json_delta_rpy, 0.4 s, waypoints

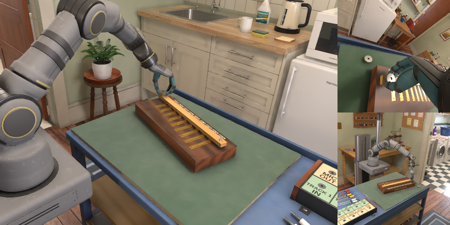R 594 97 92, 0 1 -100, 67 -74 -1, 19, tips 12 22 104, 20 52 105, 5 54 105. Base. Camera -71 -576 540, 63 60 -49, 71 -70 5

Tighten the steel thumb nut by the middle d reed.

{"arm": {"position": {"x": -1.0, "y": 1.3, "z": -0.4}, "rotation": {"roll": -0.6, "pitch": -0.1, "yaw": -40.3}, "grip": 0.07, "thumb": {"thumb_x": 0.4, "thumb_y": 1.3, "thumb_z": 0.0}, "index": {"index_x": -0.1, "index_y": -0.4, "index_z": -0.1}, "middle": {"middle_x": 0.0, "middle_y": 0.0, "middle_z": 0.1}}, "base": {"forward": 0.1, "left": -0.1, "turn_left": 0.0}}
